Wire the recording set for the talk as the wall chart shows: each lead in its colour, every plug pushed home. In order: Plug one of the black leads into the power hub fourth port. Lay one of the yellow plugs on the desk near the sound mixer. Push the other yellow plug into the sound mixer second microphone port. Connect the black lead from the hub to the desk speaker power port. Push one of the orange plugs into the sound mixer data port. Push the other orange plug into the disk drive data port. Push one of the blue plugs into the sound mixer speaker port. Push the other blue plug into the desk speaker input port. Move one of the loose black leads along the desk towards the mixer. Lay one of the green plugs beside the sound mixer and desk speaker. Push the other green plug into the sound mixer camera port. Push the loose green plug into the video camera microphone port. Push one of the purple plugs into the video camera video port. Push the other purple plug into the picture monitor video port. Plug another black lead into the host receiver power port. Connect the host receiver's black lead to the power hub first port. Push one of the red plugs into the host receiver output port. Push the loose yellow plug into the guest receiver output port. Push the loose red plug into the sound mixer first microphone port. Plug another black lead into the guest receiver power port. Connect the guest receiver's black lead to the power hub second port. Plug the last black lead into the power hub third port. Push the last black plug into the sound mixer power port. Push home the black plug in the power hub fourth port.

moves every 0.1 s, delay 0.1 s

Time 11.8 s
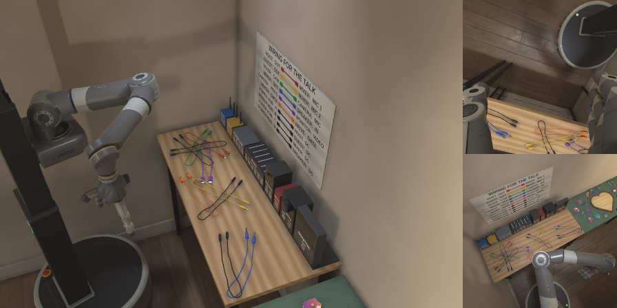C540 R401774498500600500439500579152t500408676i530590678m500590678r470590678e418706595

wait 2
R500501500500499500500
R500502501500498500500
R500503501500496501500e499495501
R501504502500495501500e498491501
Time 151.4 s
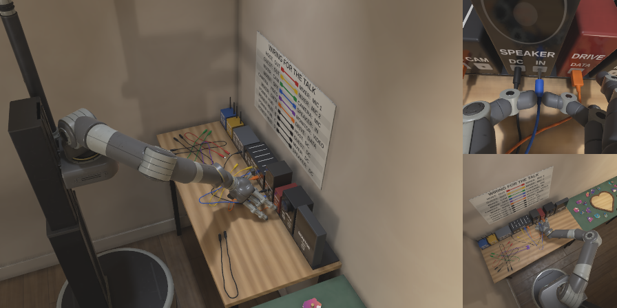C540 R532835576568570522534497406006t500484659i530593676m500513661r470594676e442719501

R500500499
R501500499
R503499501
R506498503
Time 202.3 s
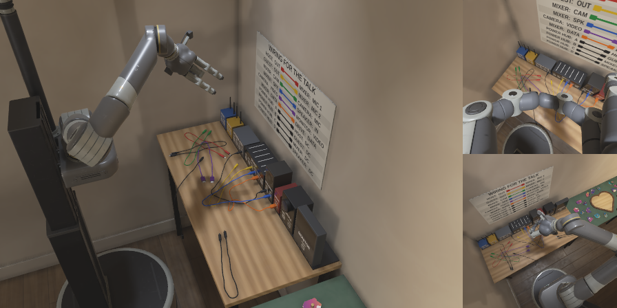C540 R466691600534573559578513439000t500488656i530604673m500507658r470611668e402681478

Rt500502499i500509494m500497498r500498501
Rt500509495i500504497m500486491r500501500
Rt500514491i500499500m500478484r500499500
Rt500512492i500494504m500482487r500492504
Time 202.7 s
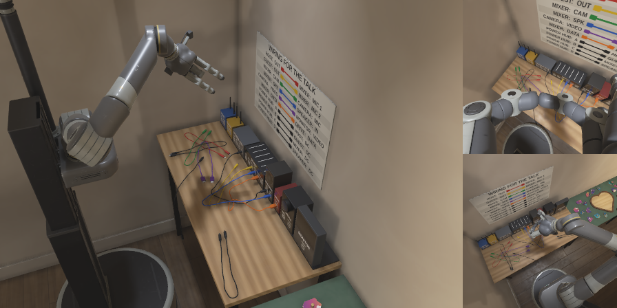C540 R466691600534573559578513439000t500488656i530610668m500506657r470606671e402681478

Rt500507496i500492505m500488492
Rt500503498i500492505m500494496r500491504
Rt500499500i500492505m500499499r500491504
Rt500496501i500491504m500505502r500491504
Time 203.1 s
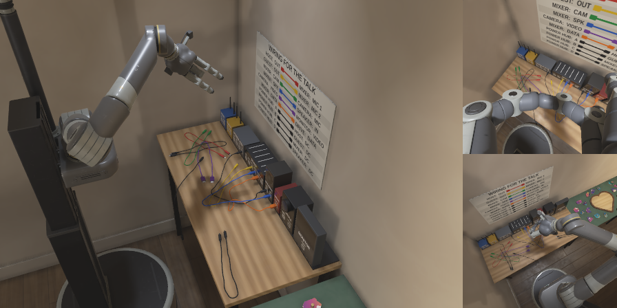C540 R466691600534573559578513439000t500488655i530603673m500506657r470598675e402681478

Rt500496501i500501499r500500501
Ri500507496r500509496
Rt500505497i500509494m500492495r500514493
Rt500512494i500505497m500481488
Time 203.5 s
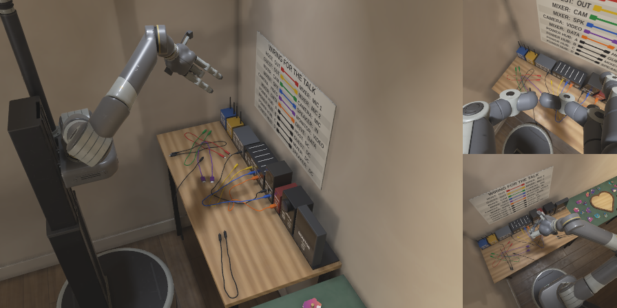C540 R466691600534573559578513439002t500484656i530600674m500510659r470595676e402681478

Rt500516491i500499500m500477484r500502499
Rt500497503i500520485m500505504r500522485
Rt500498503
Rm500505504
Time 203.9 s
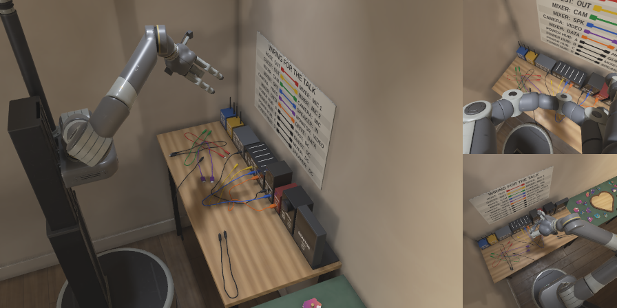C540 R466691600534573559578513439000t500488655i530608669m500506657r470608669e402681478

hold
Rt500501501m500500501
Rt500502500m500499500
Rt500499500m500499499r500501499
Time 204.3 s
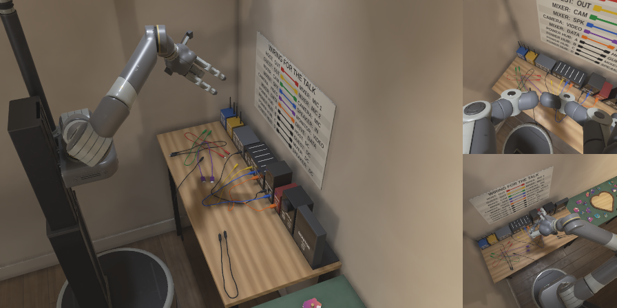C540 R466691600534573559578513439001t500486657i530624657m500510660r470623658e402681478

R499504502t500505496i500499502m500489493r500499501
R498515505499500500500t500511492i500496504m500480486r500495504
R497528509497500500500t500514491i500493506m500479484r500490508
R496539514496499501500t500509494i500490508m500486490
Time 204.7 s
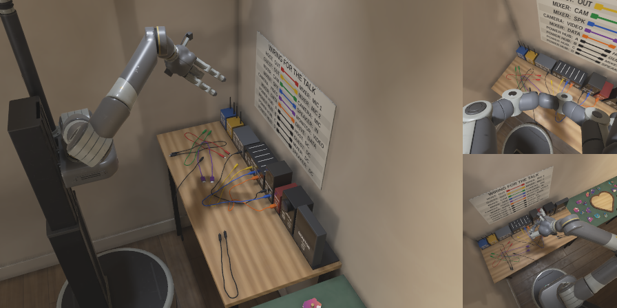C540 R465694601534574558578513438000t500488656i530624657m500506657r470621660e403681478

R495547516495499501500t500506496i500495504m500489493r500496503
R494552517494499501500t500500499i500503497m500498497r500502498
R494553518494499500500t500492501i500510492m500509501r500508493
R494554518495499500500t500489502i500509493m500515503r500510491
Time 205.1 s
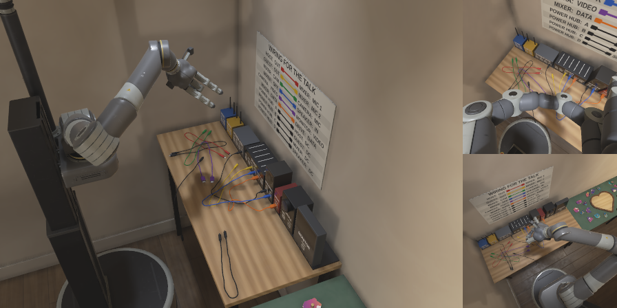C540 R463718609532579552579508439000t500488655i530612668m500507657r470615665e409681482

R494554518495499500500i500506495e520499514
R495554517494500501500i500505496m500507502e524498518
R495554518494500501500t500498501i500505496r500502499
R494554519495499500500t500500501i500505496m500499501
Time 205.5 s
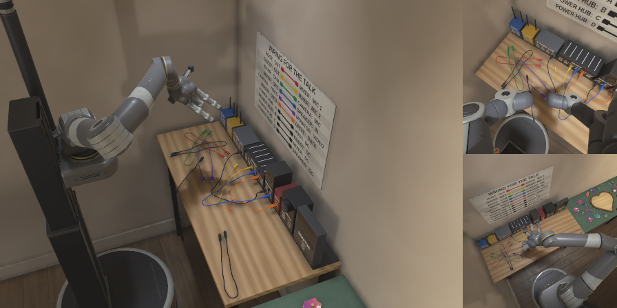C540 R461742617530584546579504439019t500478657i530618663m500520660r470624657e419680490

R494554518495500500500t500501500i500505496m500499500e529499528
R495554517495500500500t500502500i500504496e532504531
R496554518495500500500m500499500e534508535
R496554519495500500500i500504496m500499500e535513538
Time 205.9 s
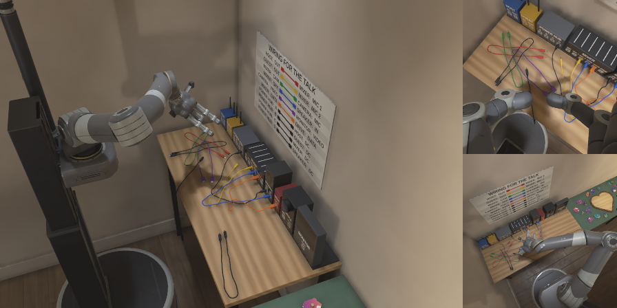C540 R459763624530587540580500440017t500479657i530622660m500519660r470625657e429681500

R496554519495500500500i500503497e535519540
R497554518495500500500m500499500e533524541
R497554518495500500500t500501500m500499500e530527541
R497554519495500500500i500503497m500499500e528533541
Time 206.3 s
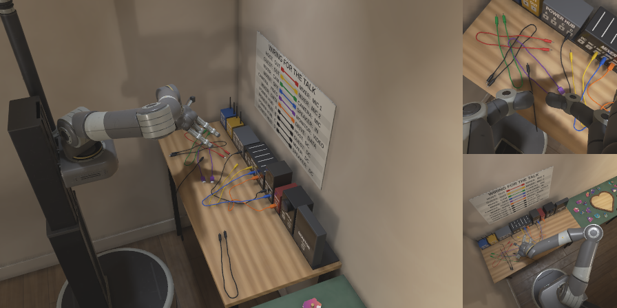C540 R457788632529590533580496441016t500479657i530621661m500518660r470625657e445689517

R497555519495500500500e525537541
R499555519495500500500e521537540
R500553519495500500500i500503497e516537541
R500550517496501500500e511536537
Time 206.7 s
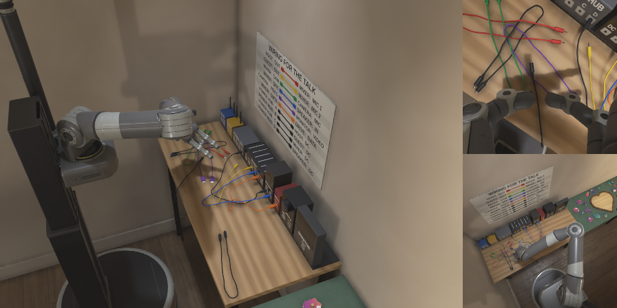C540 R456812640528592526581492441014t500480658i530619662m500517660r470625657e455704535

R501543515497501499500i500503497e508533527
R503533512499500499500i500503497e504529520
R503522508i500503497e502518511
R501510503e502510504
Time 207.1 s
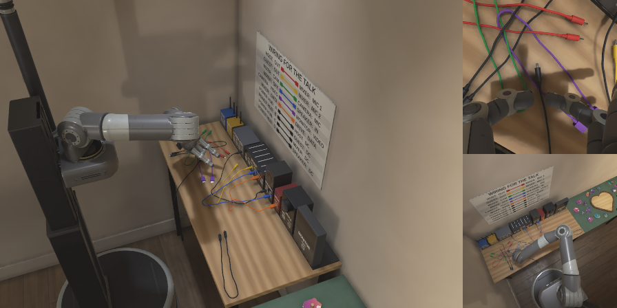C540 R456833647528594522580489441014t500480658i530617664m500517660r470625657e459720549

R501501501500500500500i500505496
R500500500i500506495
Ri500505496
R502502502498502502500t500499500i500505496m500501500
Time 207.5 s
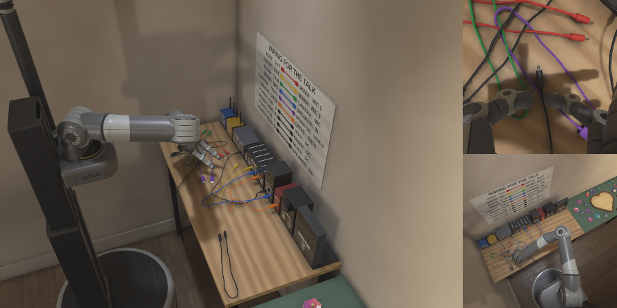C540 R457834648528594522580489442014t500480658i530618663m500517660r470625657e459721550

R507505506493507508500i500505496
R511508511490510512500i500505496
R510509513490510512500e500505531
R508510510491509511500
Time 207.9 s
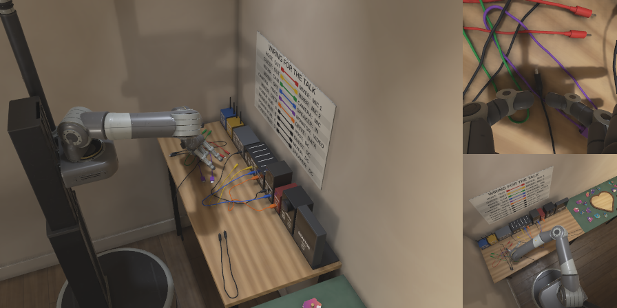C540 R459836650520597511576492435015t500480658i530623659m500518660r470625657e459719558

R506511506493507509500
R504512505496504506500i500502498
R502510503
R501508500
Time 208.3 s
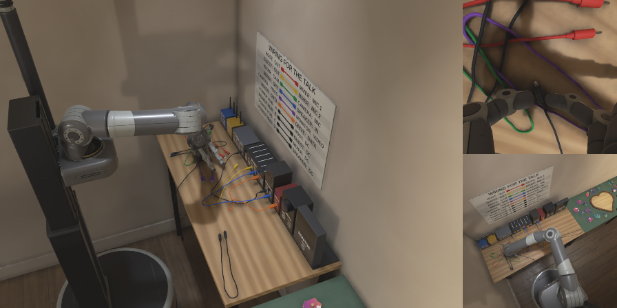C540 R462841653507600499569495428016t500479658i530623659m500518660r470625657e459724567

R501505500500500500500i500503497
R501503500t500505500i500502498m500495500
hold
Rt500504501m500495500
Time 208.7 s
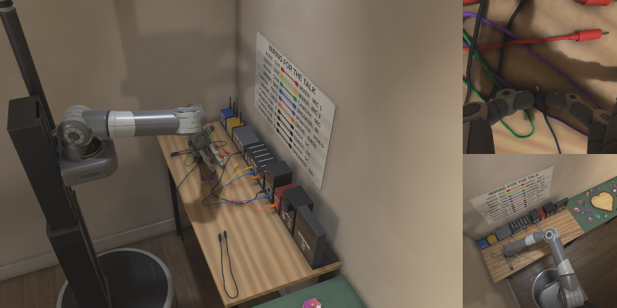C540 R462844654506600499569495428014t500480657i530622659m500517660r470625657e459726568

Rt500498501m500495500
Rt500500499m500497498
Rt500508496i500500499m500487492r500497503
Rt500514493i500496503m500479486r500493506
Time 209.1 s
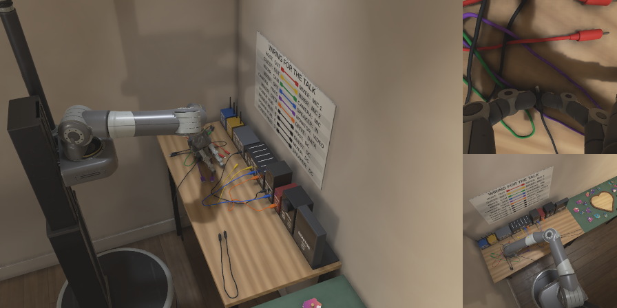C540 R462844654506600499569495428007t500482657i530622660m500512659r470625657e459726568

Rt500516491i500493505m500477484r500491508
Rt500516491i500494505r500492506
Rt500517490i500496503m500476484r500492506
Rr500493505
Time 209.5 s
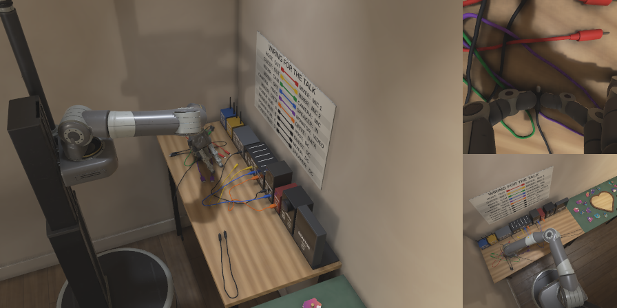C540 R462844654506600499569495428004t500483657i530611669m500511659r470615665e459726568

Ri500498501r500495504
hold
hold
R500494497502500500500t500517490i500496502m500475483r500496503
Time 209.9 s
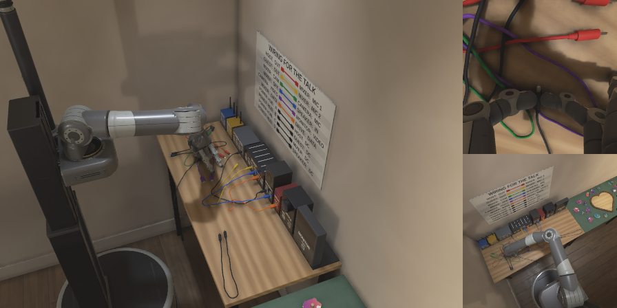C540 R462844653506600498569494428004t500483658i530608670m500511659r470612667e459725569

R499484492503499499500i500495503
R499472488505498498500i500494503m500474483
R499464485506497498500t500517489i500495503m500474482e501477465
R499460483506496498500e499476460
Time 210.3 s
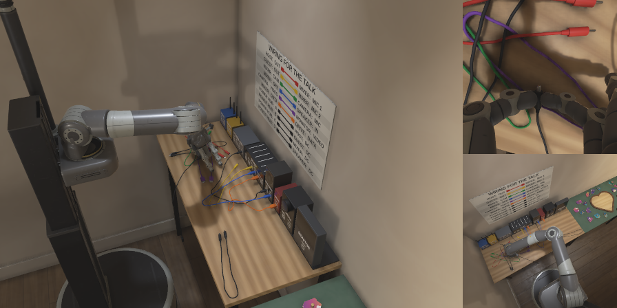C540 R462837651508600503570496429004t500484658i530604672m500511660r470608670e459720562

R499458482506496498500i500496502e496473460
R498457482507497498500i500498501e493472460
R497456482507497498500e491476458
R496456482506496499500i500499500e488476459
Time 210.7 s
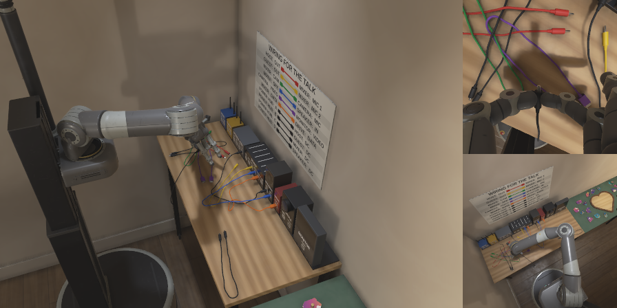C540 R461818643512598514574500433004t500484658i530599675m500511660r470608671e458708544

R495457482506496499500e485477460
R493457482507497498500e482479459
R492457483507497499500i500497501e481482459
R492458483507497499500e479485461
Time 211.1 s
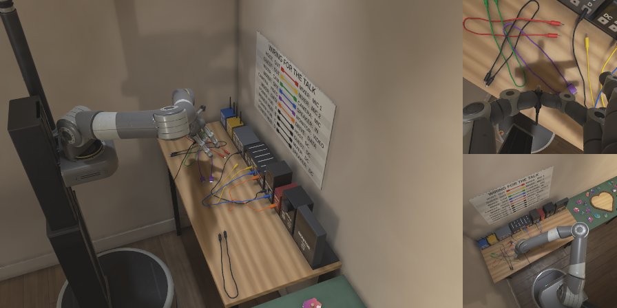C540 R458796634514595526578505438004t500484658i530598675m500511660r470608671e449696521

R493458483507497499500e476486461
R491457483507497499500e473488461
R491457483507497499500e472492463
R491458483507497499500e471496463
